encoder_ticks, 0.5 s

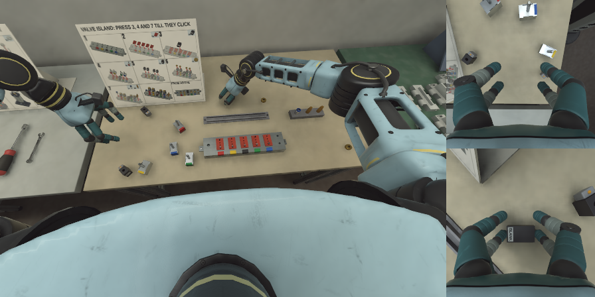R joints 78 24 -100 66 -91 47 -98, 614 -72 25, 28 33 -90, 76 -65 0, 39, tips 19 -28 131, 19 27 131, -19 32 131, -19 -32 131. L joints 69 87 -68 120 100 -84 32, 388 320 164, 0 -22 -98, -100 0 0, 61, tips 19 38 131, 19 -38 131, -19 -38 131, -19 39 131. Torso joints 715. Base. Camera 112 -4 571, 39 -4 -92, -9 -100 0
2932,2325,910,2804,1012,2577,935,39,19,-28,131,19,27,131,-19,32,131,-19,-32,131,2828,3036,1269,3410,3182,1097,2410,61,19,38,131,19,-38,131,-19,-38,131,-19,39,131,715,0,0,2048

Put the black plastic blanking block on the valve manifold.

2962,2387,908,2918,1003,2597,944,42,19,-29,131,19,29,131,-19,24,130,-19,-25,130,2829,3037,1269,3411,3182,1097,2411,61,19,38,131,19,-39,131,-19,-38,131,-19,39,131,715,0,0,2048
